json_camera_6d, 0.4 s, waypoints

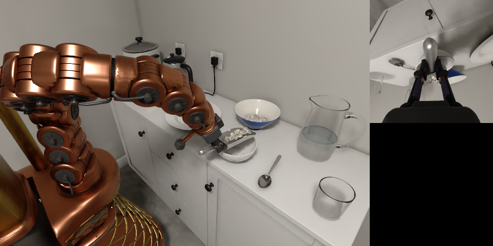R 106 73 694, 38 53 76, -45 -61 65, 17. Camera 570, -7 -82 -57
{"arm": {"position": [0.106, 0.073, 0.694], "rotation": [-0.808, 0.589, -0.007, -0.452, -0.613, 0.648], "gripper": 0.017}}

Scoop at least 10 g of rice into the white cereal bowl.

{"arm": {"position": [0.105, 0.066, 0.686], "rotation": [-0.812, 0.557, -0.173, -0.440, -0.389, 0.809], "gripper": 0.000}}
